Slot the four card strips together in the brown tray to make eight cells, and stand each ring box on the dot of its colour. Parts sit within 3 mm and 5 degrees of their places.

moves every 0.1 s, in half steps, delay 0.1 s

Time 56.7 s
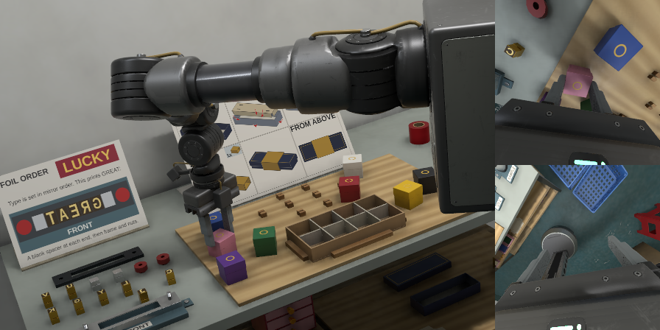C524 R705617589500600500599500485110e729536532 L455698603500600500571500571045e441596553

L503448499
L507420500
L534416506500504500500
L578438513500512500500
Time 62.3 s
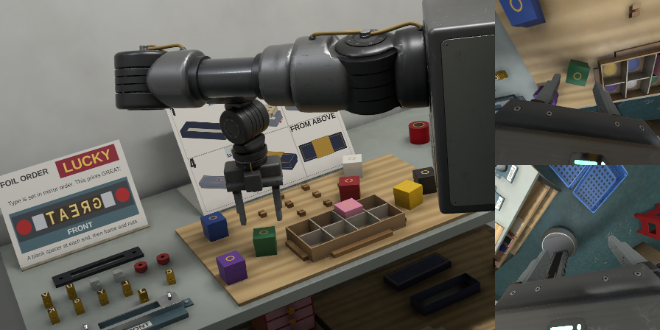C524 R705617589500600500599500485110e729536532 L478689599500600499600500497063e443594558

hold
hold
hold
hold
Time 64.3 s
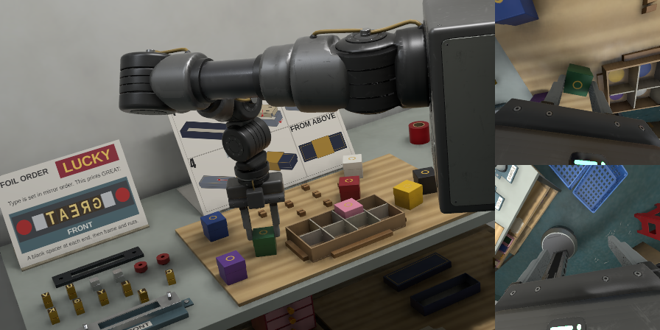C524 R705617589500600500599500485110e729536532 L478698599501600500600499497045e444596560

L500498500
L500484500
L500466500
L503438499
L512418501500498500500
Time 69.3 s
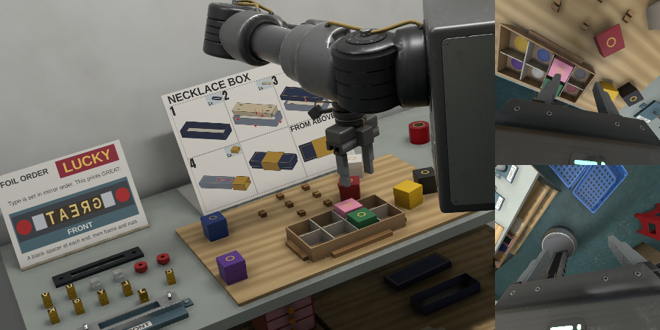C524 R705617589500600500599500485110e729536532 L531685629500600500570500572062e483591604

L508500625502444501500
L510502626502444501500
L511504625502446501500
L509510614502452501500
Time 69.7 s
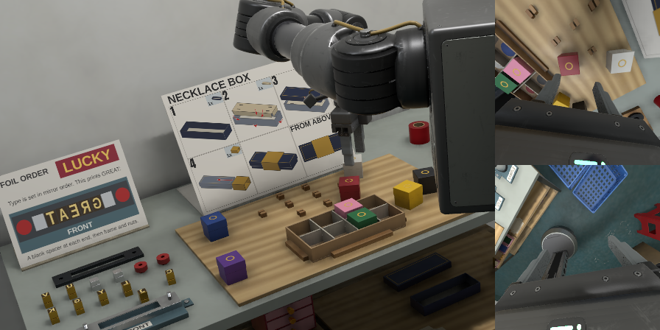C524 R705617589500600500599500485110e729536532 L533684655501600499536500593062e501594612

L506516595502462501500e619520531
L503520567502476501500e605520519
L502520540e575526509
L501516517502498501500
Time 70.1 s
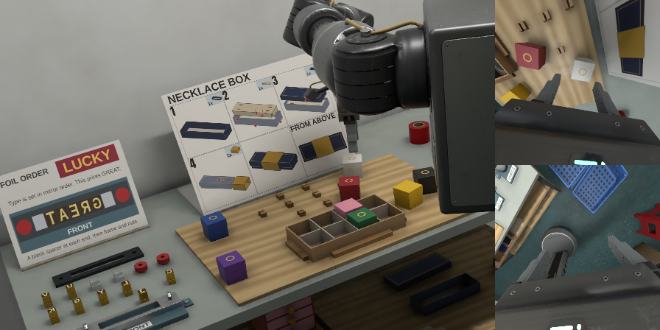C524 R705617589500600500599500485110e728536532 L534687672501600499513501599062e519597616

hold
hold
hold
L500500500
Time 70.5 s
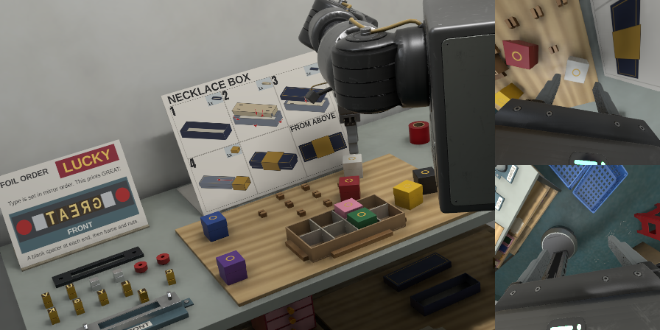C524 R705617589500600500599500485110e729536532 L534689674500600500512500599062e525600616

hold
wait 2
L491502496
L483500493500498500500
L487500494
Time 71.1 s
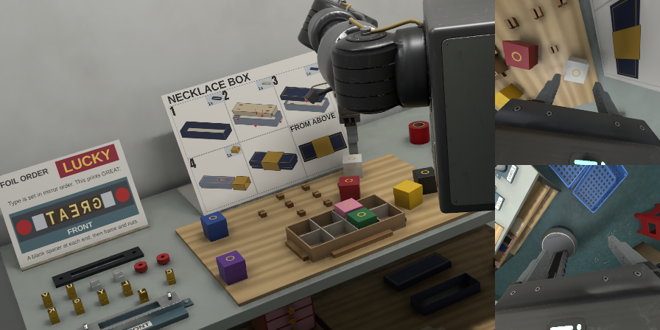C524 R705617589500600500599500485110e729536532 L533689674500600500512500599062e522599616

hold
hold
L500498500
hold
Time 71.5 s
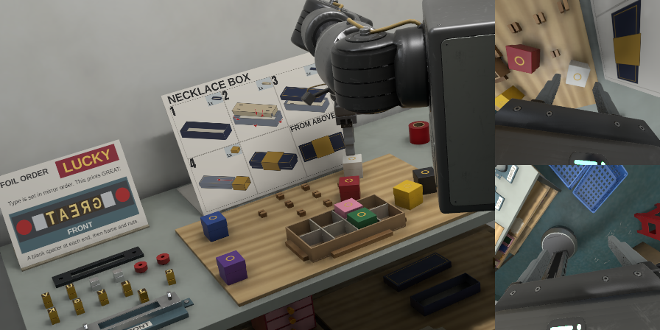C524 R705617589500600500599500485110e729536532 L532689673500600500512500599062e521599616

hold
hold
L500510500
L500520500
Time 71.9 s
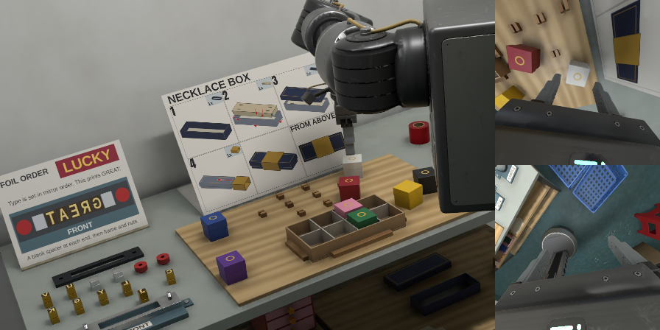C524 R705617589500600500599500485110e729536532 L532689673500600500512500599062e521600616

L500532500500502500500
L502538501
L501534498
L500522500
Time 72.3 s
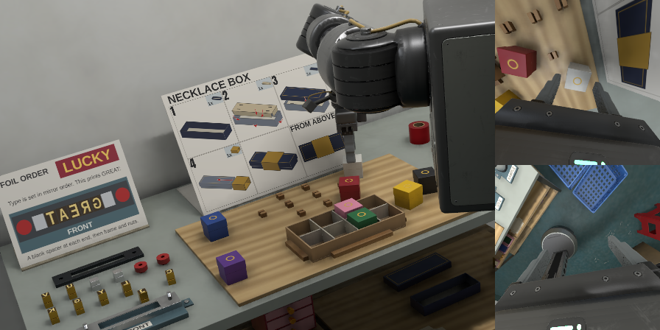C524 R705617589500600500599500485110e729536532 L532696673500600500512500599062e524605615

L500510500
hold
hold
L500500500500500500481
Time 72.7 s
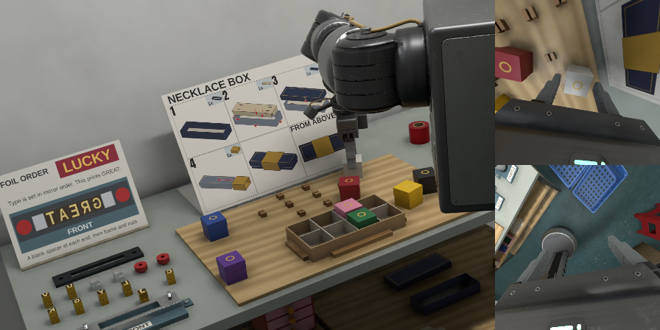C524 R705617589500600500599500485110e729536532 L532698673500600500512500599062e525606615

hold
hold
hold
L500496500
L500484500
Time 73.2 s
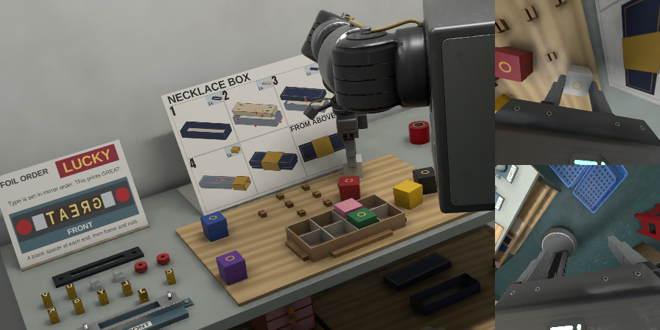C524 R705617589500600500599500485110e729536532 L532698673500600500512500599045e525606615

L500464500
L498436499
L496416488500498500500
L491428456500492500500
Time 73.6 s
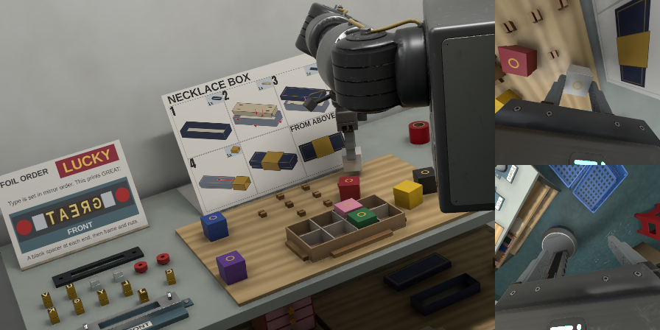C524 R705617589500600500599500485110e729536532 L532689673500600500512500599045e518597615

L483452424500486500500
Re500502500 L476472402500480500500e376468463
L474486387500476500500e387464456
L475498378498474499500e401466454
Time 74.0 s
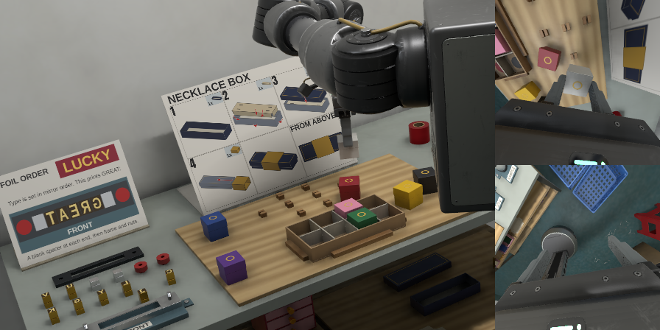C524 R705617589500600500599500485110e729536532 L529679657500600501501499600045e493588609

L477502372497472498500e409480452
L477504372496472499500e417496452
L476504374497472501500e428506452
L475504375497472501500e429508451
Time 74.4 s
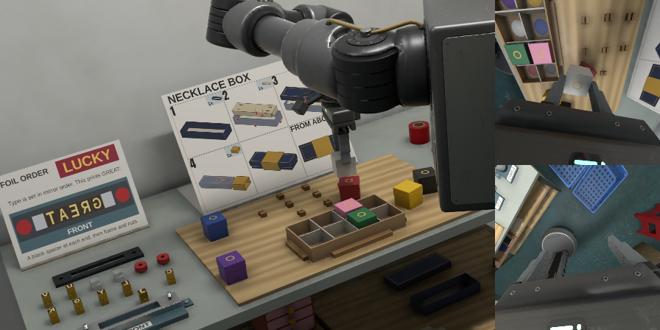C524 R705617589500600500599500485110e729536532 L524679631500600501481499598045e475586599

L474502377498472499500e441506451
L476506381498474499500
L479516390497478501500
L484524415497484501500
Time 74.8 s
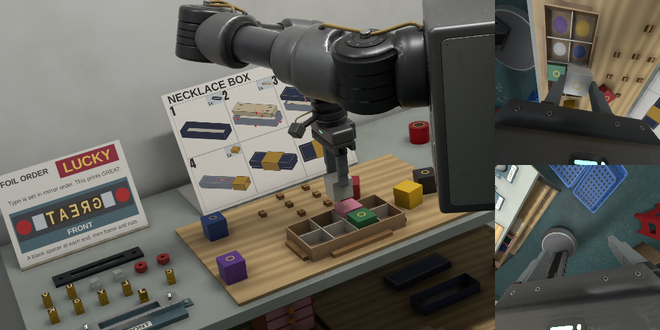C524 R705617589500600500599500485110e729536532 L518680606500600502463499593045e464588589

L490530450
L495526475
L498516492
L501506498498498499500
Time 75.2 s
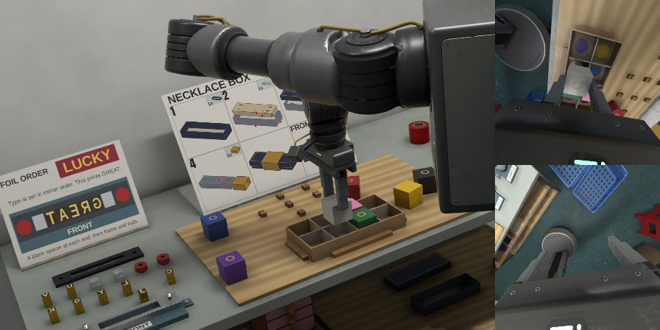C524 R705617589500600500599500485110e729536532 L516685597500600501459499591045e462592587

hold
L500500500500500500500
hold
hold
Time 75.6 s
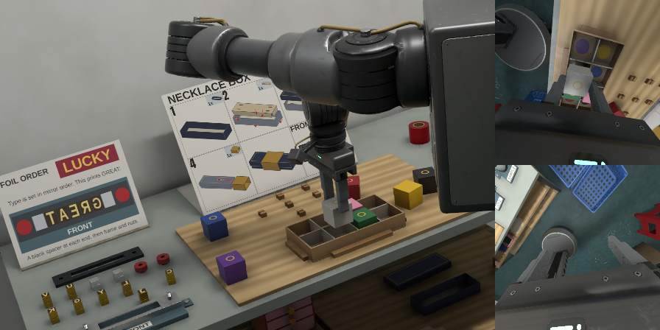C524 R705617589500600500599500485110e729536532 L516686597500600500458500591045e462592587

hold
hold
L500512500
L498528499
L498546499
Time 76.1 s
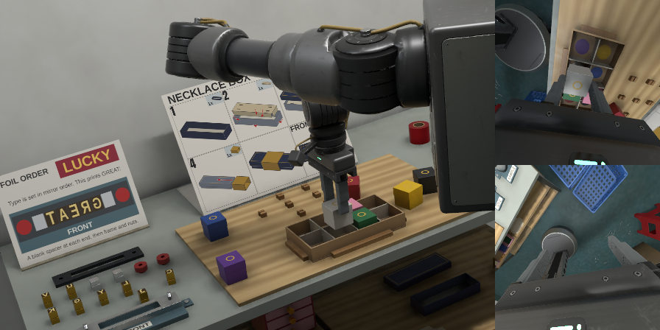C524 R705617589500600500599500485110e729536532 L516688597500600500458500591045e462594587

L498554499
L500544500
L500526500
L500512500
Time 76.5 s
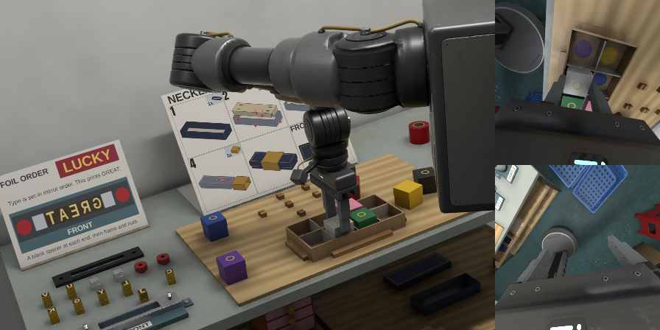C524 R705617589500600500599500485110e729536532 L516697597500600500458500591045e463600588

hold
hold
hold
L500500500500500500536
hold
